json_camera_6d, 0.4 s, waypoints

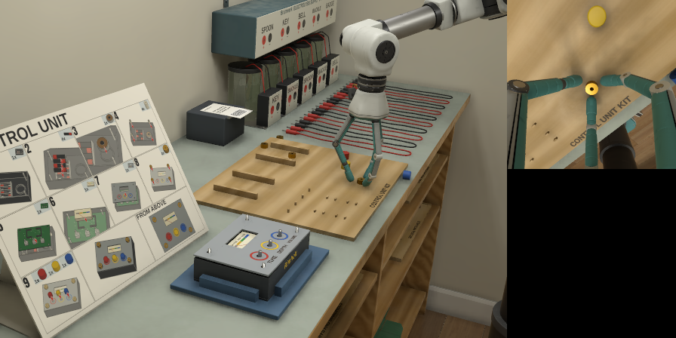R 239 20 1568, -4 93 37, 98 11 -15, 29, tips 0 -21 199, 18 11 199, -18 10 199. Base. Camera 616, 5 -93 -37
{"arm": {"position": [0.239, 0.020, 1.568], "rotation": [0.185, -0.361, 0.914, 0.982, 0.110, -0.155], "gripper": 0.029, "thumb": [0.000, -0.021, 0.199], "index": [0.018, 0.011, 0.199], "middle": [-0.018, 0.010, 0.199]}, "base": [0.000, 0.000, 0.000]}

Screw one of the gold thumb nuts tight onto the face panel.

{"arm": {"position": [0.239, 0.020, 1.568], "rotation": [0.185, -0.360, 0.914, 0.982, 0.111, -0.155], "gripper": 0.017, "thumb": [0.000, -0.013, 0.199], "index": [0.013, 0.008, 0.199], "middle": [-0.013, 0.007, 0.199]}, "base": [0.000, 0.000, 0.000]}
